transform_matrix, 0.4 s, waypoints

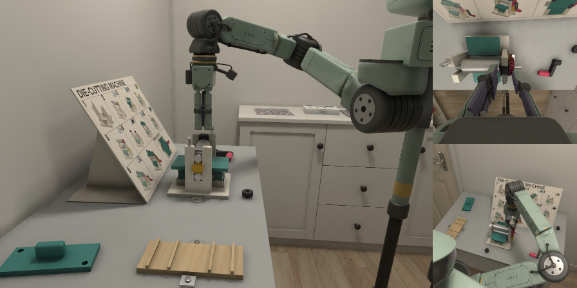R 655 -34 944, 0 0 -100, 14 -99 0, 29. Base. Camera 444 753 1118, 21 -94 -28, -97 -22 2
matrix: 0.990 0.139 -0.002 0.655 0.139 -0.990 0.001 -0.034 -0.002 -0.001 -1.000 0.944; gripper: 0.029
base: 0.000 0.000 0.000

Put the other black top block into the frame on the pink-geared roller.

matrix: 0.990 0.139 -0.003 0.656 0.139 -0.990 0.000 -0.034 -0.003 -0.001 -1.000 0.980
